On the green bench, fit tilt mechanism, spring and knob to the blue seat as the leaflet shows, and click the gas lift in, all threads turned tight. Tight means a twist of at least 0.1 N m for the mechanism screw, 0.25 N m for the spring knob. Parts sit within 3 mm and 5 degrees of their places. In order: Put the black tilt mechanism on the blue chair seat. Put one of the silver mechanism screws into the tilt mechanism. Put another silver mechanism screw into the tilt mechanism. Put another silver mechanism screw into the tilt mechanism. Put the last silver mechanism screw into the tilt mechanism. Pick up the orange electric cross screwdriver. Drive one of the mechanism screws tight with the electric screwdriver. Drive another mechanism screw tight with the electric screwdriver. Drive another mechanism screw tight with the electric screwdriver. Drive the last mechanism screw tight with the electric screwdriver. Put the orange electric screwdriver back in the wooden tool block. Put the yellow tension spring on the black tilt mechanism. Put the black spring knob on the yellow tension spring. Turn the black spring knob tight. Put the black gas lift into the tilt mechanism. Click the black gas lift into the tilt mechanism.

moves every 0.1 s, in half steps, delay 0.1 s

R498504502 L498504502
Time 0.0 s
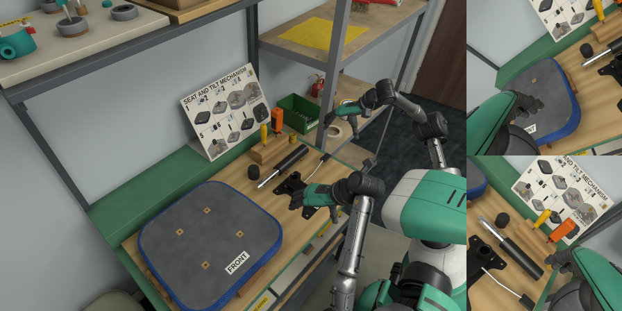C544 R592688468500600501419499559096t515488623i521606624m504606625r487607622l472604602e672696476 L550688380499600499581500441096t515512623i521394624m504394625r487393622l472396602e545690302

R498498500 L498498502
R500486500e508488497 L500488500e502488500
R502474498e506478497 L502474498e500480504
R502464498502500502500e511464495 L502464498502500502500e504468500
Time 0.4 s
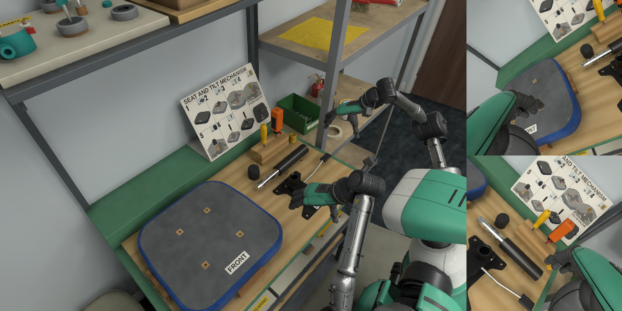C544 R592686468500600501419499559096t515488623i521606624m504606625r487607622l472604602e671695476 L550685380499600499581500441096t515512623i521394624m504394625r487393622l472396602e545690303

R502458498e513456491 L502458498e506458499
R500450500e513446490 L500452500e510452501
R498448502e512444487 L498448502e512448501
R496456502e514446488 L498456502e512450497
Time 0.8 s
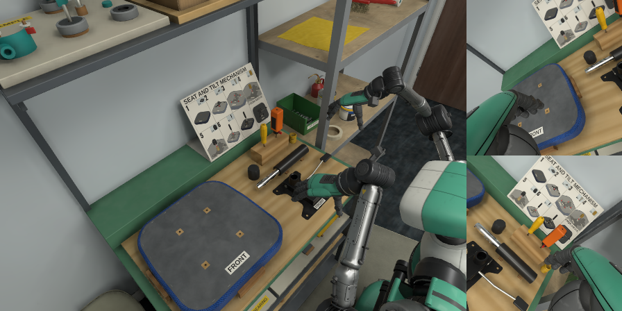C544 R593675467499600502419498559096t515488623i521606624m504606625r487607622l472604602e671687474 L551675379498600500581502441096t515512623i521394624m504394625r487393622l472396602e545683304

R496462502e520448488 L498460504e513450491
R498462502e522448488 L498462504e513450490
R498460502e520448488 L498460502e513450490
R496458503e520448488 L498458502e513450491
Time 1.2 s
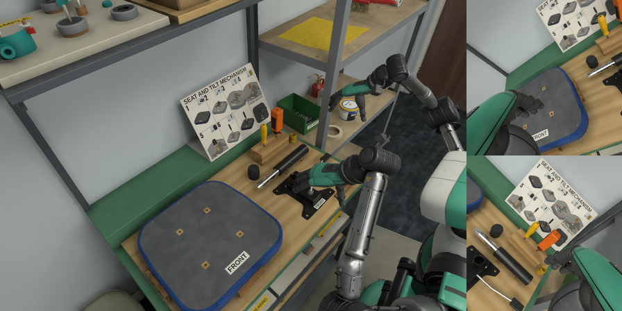C544 R593666467499600502419498559096t515488623i521606624m504606625r487607622l472604602e672677472 L551665379498600500581501441096t515512623i521394624m504394625r487393622l472396602e547674305

R496458503e520448488 L496458503e513450491
R496462502e521448490 L496462503e513450490
R496460502e522448488 L498460504e513450490
R496460503e521448490 L498460504e513452490
